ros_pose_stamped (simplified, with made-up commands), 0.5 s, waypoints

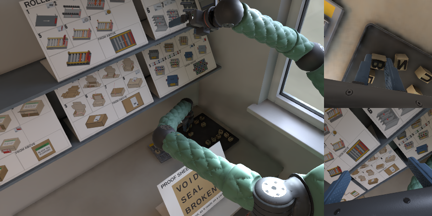R 590 440 945, 69 52 -51, 29 -84 -46, 110. L 945 354 34, 0 0 -100, 71 -71 0, 25. Base. Camera -372 644 1442, 74 -8 -67, -15 -99 -5
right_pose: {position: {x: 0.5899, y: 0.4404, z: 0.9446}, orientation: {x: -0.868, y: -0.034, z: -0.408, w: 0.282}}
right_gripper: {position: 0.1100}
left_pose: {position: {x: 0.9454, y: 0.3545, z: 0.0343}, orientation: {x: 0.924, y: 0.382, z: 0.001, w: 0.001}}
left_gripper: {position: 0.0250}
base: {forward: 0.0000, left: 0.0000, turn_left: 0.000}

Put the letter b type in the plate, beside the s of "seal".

right_pose: {position: {x: 0.5893, y: 0.4397, z: 0.9450}, orientation: {x: -0.868, y: -0.034, z: -0.408, w: 0.282}}
left_pose: {position: {x: 0.9297, y: 0.3610, z: 0.0868}, orientation: {x: 0.960, y: 0.280, z: 0.000, w: -0.002}}
left_gripper: {position: 0.0000}
